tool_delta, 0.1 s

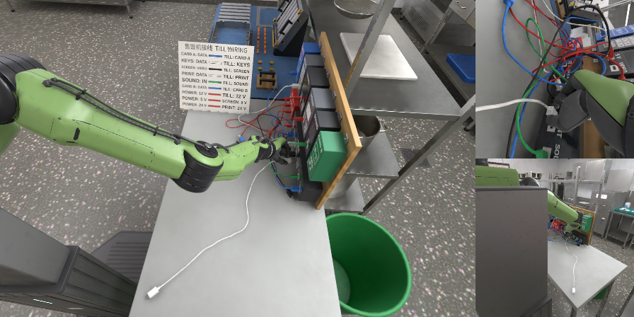R 201 738 561, 63 77 -13, 23 -3 97, 4, tips 15 35 124, 16 62 125, 7 45 63, -10 42 56. Base. Camera 1628, 2 79 61, 100 -2 0

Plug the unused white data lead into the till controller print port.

R499495514501499500496t501511497i502488497m500500500r500500500 B500500500
